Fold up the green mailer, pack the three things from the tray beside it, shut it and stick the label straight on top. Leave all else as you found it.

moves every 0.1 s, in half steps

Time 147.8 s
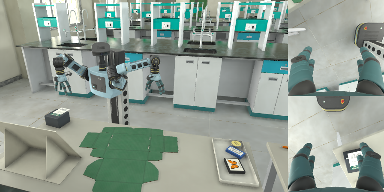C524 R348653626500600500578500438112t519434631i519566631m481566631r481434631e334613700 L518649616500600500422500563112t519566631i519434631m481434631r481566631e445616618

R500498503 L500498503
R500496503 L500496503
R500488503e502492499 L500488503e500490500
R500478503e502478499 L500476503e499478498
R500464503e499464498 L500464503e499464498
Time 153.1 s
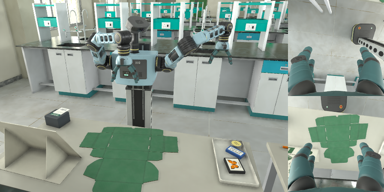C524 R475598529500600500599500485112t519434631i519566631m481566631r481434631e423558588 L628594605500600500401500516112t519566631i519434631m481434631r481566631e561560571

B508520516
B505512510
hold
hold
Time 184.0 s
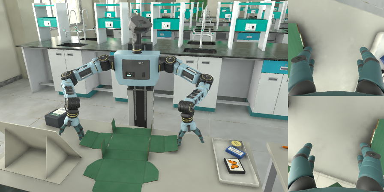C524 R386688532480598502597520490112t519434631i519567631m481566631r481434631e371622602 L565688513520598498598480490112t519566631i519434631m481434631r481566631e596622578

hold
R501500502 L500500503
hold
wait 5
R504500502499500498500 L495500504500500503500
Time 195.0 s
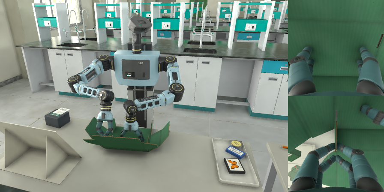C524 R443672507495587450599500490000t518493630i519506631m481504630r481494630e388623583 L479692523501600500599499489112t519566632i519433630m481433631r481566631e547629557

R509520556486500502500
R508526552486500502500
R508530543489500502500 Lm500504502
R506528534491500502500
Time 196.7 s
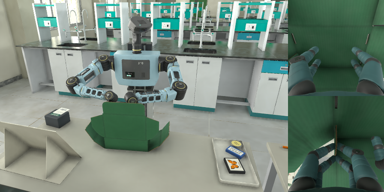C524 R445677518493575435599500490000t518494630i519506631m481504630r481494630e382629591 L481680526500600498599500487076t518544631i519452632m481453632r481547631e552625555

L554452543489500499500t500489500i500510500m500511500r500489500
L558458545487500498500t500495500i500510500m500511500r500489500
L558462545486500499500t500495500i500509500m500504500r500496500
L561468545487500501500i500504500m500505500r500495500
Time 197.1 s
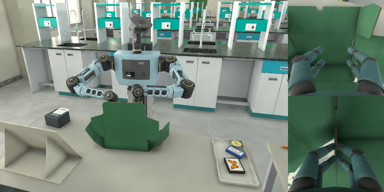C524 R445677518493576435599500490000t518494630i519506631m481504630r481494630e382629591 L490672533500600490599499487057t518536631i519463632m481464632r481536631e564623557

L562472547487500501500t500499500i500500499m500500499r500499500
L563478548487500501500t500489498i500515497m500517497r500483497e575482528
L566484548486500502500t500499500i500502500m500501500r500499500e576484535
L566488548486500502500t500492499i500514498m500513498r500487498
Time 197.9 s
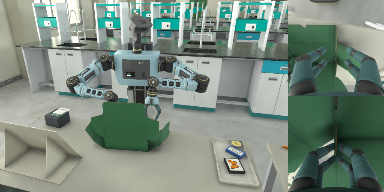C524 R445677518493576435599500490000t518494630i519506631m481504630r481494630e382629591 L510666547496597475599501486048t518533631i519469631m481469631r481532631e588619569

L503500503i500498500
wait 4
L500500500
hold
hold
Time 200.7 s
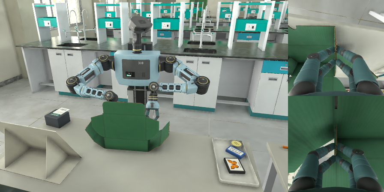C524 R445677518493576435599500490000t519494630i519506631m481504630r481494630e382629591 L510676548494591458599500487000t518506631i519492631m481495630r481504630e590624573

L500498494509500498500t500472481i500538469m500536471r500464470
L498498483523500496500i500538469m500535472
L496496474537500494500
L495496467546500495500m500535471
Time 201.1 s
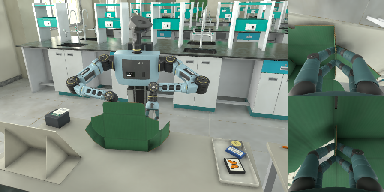C524 R445677518493576435599500490000t518493630i519505631m481504630r481494630e382629591 L510675545496595470599500487000t519505631i519493631m481495630r481503629e588623571

L494498463549500495500
L493500461550500494500
L493504461550500494500
L493506461550500494500
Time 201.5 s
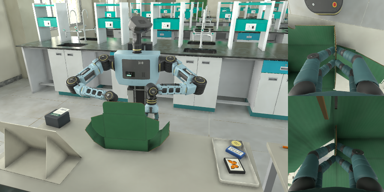C524 R445677518493576435599500490000t518493630i519505631m481504630r481494630e382629591 L509674539500600497599500487000t519505631i519493631m481494630r481503629e582622566

L493508461549500495500
L493510461549500495500
L494514463549500495500e433500466
L493516464549500495500
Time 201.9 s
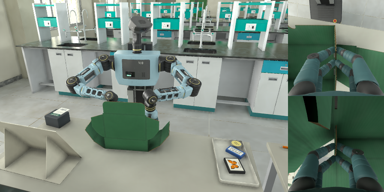C524 R445677518493576435599500490000t518493630i519505631m481504630r481494630e382629591 L508675533503597525599500487000t519505631i519493631m481494630r481503629e573622560

L493514471540500494500
L497510484524500497500
hold
hold
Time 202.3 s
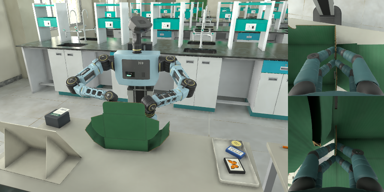C524 R445677518493576435599500490000t518493630i519505631m481504630r481494630e382629591 L508676531505592538599500487000t519505631i519493631m481494630r481503629e565622557

hold
Rt500523486i499461466m500465471r500534473 L499502498487500501500t500475483i500537470m500535472r500467474
Rt500521488i499462469m500467474r500532476 L498502494473500502500t500476485i500535473m500533475r500469477
Rt500520489i499464471m500468476r500531478 L498502491463498503500t500477486i500533475m500532477r500471479
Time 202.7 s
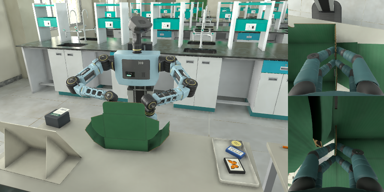C524 R445677518493576435599500490000t518493630i519505631m481504630r481494630e382629591 L507676530504595530599500486000t519505630i519493631m481494630r481504629e566622558

Rt501519490i499465472m500469477r500530479 L498504489460498506500t500478487i500532477m500531478
Ri499465473m500470478r500529480 L499504487457498506500t500479487m500530479r500472480
Ri499466474m500470479 L502506487457500506500t499479488i500531478m500529480r500472481
Rt500518491i499466474m500471479r500528481 L502506487457500506500t499480488r500473481
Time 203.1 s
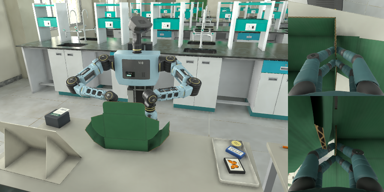C524 R445677518493576435599500490000t519493630i519506631m481504630r481494630e382629591 L507676528501600507599500487000t519505630i519493631m481494630r481504629e573621560

Ri499467475 L504506486457500506500i501530479
Ri499467475m500471480 L502508485457500506500
R500508497500500500500 L503508482457500506500t500480489i501530479m500528481r500473482
R501510502496500501500 L502510477461500504500
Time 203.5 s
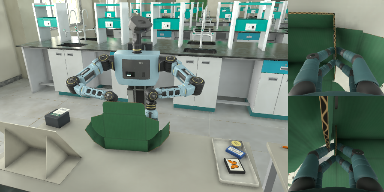C524 R445677518494575435599500490000t518493630i519505631m481504630r481494630e382629591 L507676524498599483599500487000t519505630i519492631m481494630r481504629e578621563

R500512506490500504500 L499512474467500505500
R501516510487500503500i499467476m500472480r500527482 L499516480479500503500
R501518510486500502500 L499518487
R501516507490500501500 L500520494
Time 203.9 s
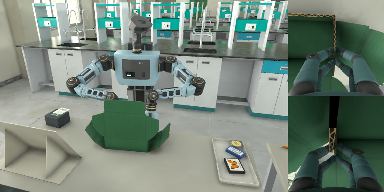C524 R445678520492570429599500489000t518493630i519505631m481504630r481494630e381630593 L507678521496596472599500487000t519505630i519493631m481494630r481504630e580622564

L500522497
L500520500
L501518502
Lt500480488i500529481m500527482r500473482
hold
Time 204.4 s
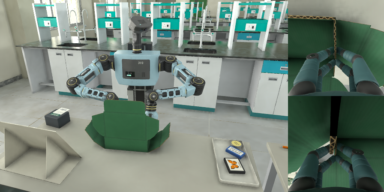C524 R445678520492568427599500489000t518493630i519505631m481504630r481494630e381631593 L507678521496596471599500487000t518505630i519492630m481495630r481504630e580623565

hold
Rt501513494i499475484m500480488r500520489
Rt501497502i499489495m500494497r500505498
Rt501471506i499523505m500523505r500475506
Rt500449502i500549503m500545505r500448503
R497510500501500502500t500450499i500559500m500552502r500448503
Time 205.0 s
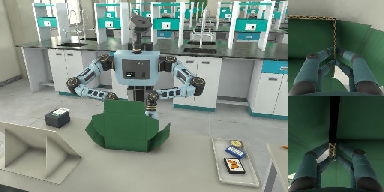C524 R445679520493569428599500490034t519469636i519520635m481519635r481478635e381631594 L507679521496596471599500487000t518505630i519492630m481495630r481504630e580623565

R499504498m500539499r500458497
Rt500483496i500526495m500529495r500477495 Lm500526482r500474482
Rt500493498r500488496 Lm500525482r500475482
Rm500510497 Lt500481489
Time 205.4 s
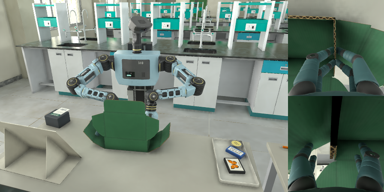C524 R445679520492569428599500490112t519435632i519564632m481561633r481437632e381631593 L507679521496596471599500487000t518505630i519492630m481495629r481505630e580623565

hold
R500486500507500499500m500502499 Lt500476484i500536473m500532475r500468474
R500458506521502497500e498468483 L501518502t500474483i500538471m500534474r500466473
R501430510536504495500 Li500538470m500534473r500466472
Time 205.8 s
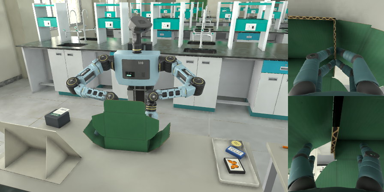C524 R445677520493572431599500489112t519434631i519566632m481566631r481434631e381630593 L507679521496596471599500487000t518504630i519492630m481495629r481504629e580623565

R501414513544506496500
R496412514549504495500 L504518502m500533473r500467472
R491414514547504493500 Lm500535473r500465472
R475426517544504493500
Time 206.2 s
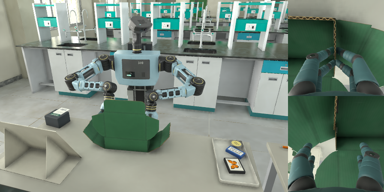C524 R444663523494588452599500486112t519434631i519566632m481566631r481434631e382621588 L507679521496596471599501487000t518504630i519492630m481495629r481504629e580623565

R452440518540502494500
R422460520537502497500
R395478523531500496500
R375490521529500496500
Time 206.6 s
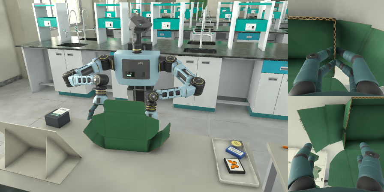C524 R433655527496596472599500485112t519434631i519566632m481566631r481434631e377616591 L507679521496596471599501487000t518504630i519492630m481495629r481504629e580623565

R367498523529500496500
R364500523527500498500
R365500525527502498500
R374508522524502497500
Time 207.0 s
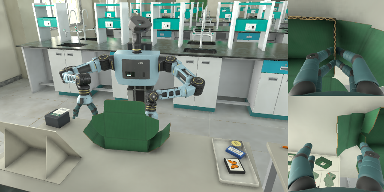C524 R410655532499599487599499485112t519434631i519566632m481566631r481434631e369614601 L507679521496596471599501487000t518504630i519492630m481495629r481504629e580623565

R385522520521500497500
R410546515516500494500
R438574511512500492500
R466602506505500490500e495518518
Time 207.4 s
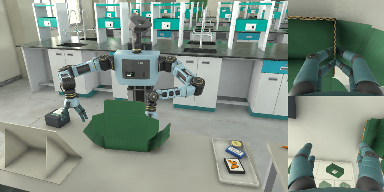C524 R393662535503600498599497485112t519434631i519566632m481566631r481434631e366614607 L507679521496596471599500487000t518504630i519492630m481495629r481504629e580623565

R484622503502500490500e499524514 Le499500498
R496608501499500490500
R501568502
hold
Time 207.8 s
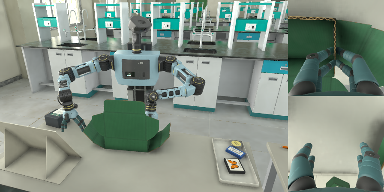C524 R391679535509600499598491485112t519434631i519566632m481566631r481434631e366618609 L507679521496596471599500487000t518504630i519492630m481495629r481504629e580622564

hold
hold
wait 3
R504498499
hold
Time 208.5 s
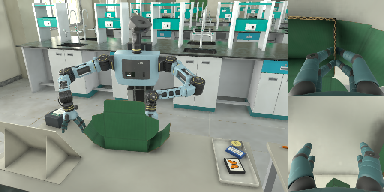C524 R391680536509600499598491485112t519434631i519566632m481566631r481434631e366618609 L507679521496596471599500487000t518504630i519492630m481495629r481504629e580622564

hold
hold
R534484497499500496500t500506500i500494500m500494500r500506500
R564466492498500489500t500512500i500488500m500488500r500512500
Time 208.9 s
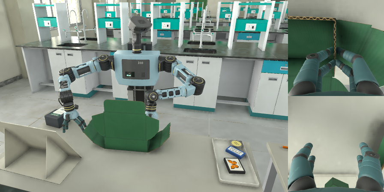C524 R394679535510599498598490485111t519437632i519564632m481563632r481437631e366618609 L507679521496596471599500487000t518504630i519492630m481495629r481504629e580622564

R584450490498500483500r500512500
R586444489499500480500t500511499i500490499m500490499r500511499 L504518502
R587444488497500479500t500511499i500491499m500490499r500511499
R589448486496500477500t500511497i500490500m500489499r500511497 L504518502499500498500
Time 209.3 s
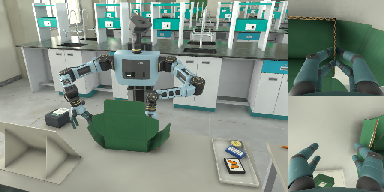C524 R408670533521598497597478485083t519452631i519550631m481550631r481451631e368618606 L507679521496596471599500487000t518504630i519492630m481495629r481504629e580622564

R594454487496500474500t500513488i500489494m500488492r500513489 L503520503493500501500
R599464486496500474500t500516484i500489489m500487487r500516485 L503522503486500502500
R596478485497500476500t500506491i500485483m500486484r500506491 L503522503479500503500
R590492488497500479500t500505494i500495492m500495492r500505493 L504524505476500503500
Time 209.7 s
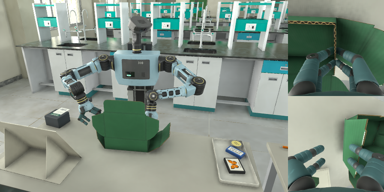C524 R424664530535594495593465486053t519466618i519535620m481534619r481465619e370619602 L507679521495592462599501487000t518504630i519492630m481495629r481504629e582623566

R586500489497500479500t500503497i500495493m500495494r500505495e518514479 L504524505476500503500
R583506489496500477500t500501499i500501500m500499500r500502499e518516481 L504524505476500503500
R577522488496500477500t500505498i500493498m500491498r500508498e518522484 L504524505477500504500
R572538491497500479500t500509497i500486496m500485495r500513496 L503526503477500504500
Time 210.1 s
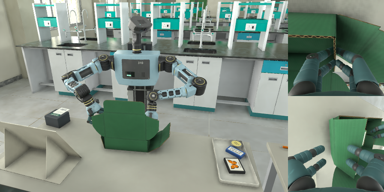C524 R438666528546588493587453487045t519470615i519531617m481530616r481470616e374622598 L507680520492585448599501487000t517504630i519492630m481495629r481504629e584624568

R562554491498500486500t500510496i500486495m500486494r500514495 L503526503479500503500
R552562492499500496500i500491496m500491495r500509496 L503524503479500503500
R542564493502500511500t500494501i500509499m500508501r500493500 L503522503484500500500
R533562495503500524500i500514501
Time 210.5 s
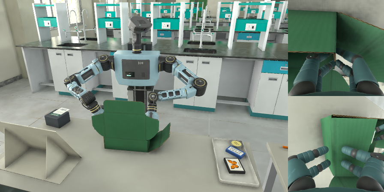C524 R446676527547588493587452487031t519475613i519522612m481521612r481477613e378627595 L507680520491578438599501487000t517504630i519492630m481495629r481504629e586626570

R524560497504500539500i500516503m500512503 L504520502
R519556497505500546500i500510502m500510503r500495501
R510550499505502549500i500502501m500508503
R502544499505502546500
